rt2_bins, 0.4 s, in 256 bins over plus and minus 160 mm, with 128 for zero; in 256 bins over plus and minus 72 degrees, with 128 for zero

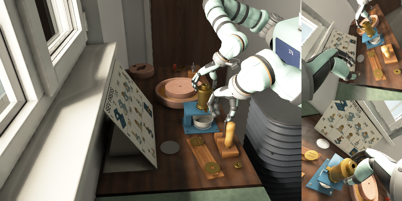R 452 46 185, 0 1 -100, 98 -18 -1, 52, tips 5 7 104, 20 72 106, 4 72 105. L 467 331 252, 0 0 -100, -58 82 0, 25, tips 13 -20 104, 18 -58 105, 3 -58 105. Base. Camera 668 903 661, 0 -86 -52, -100 3 -5

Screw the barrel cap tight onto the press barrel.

0 128 128 128 128 128 106 135 132 122 130 127 133 129 127 131 129 128 128 128 128 128 128 176 128 128 128 128 128 128 128 128 128 128 128 128
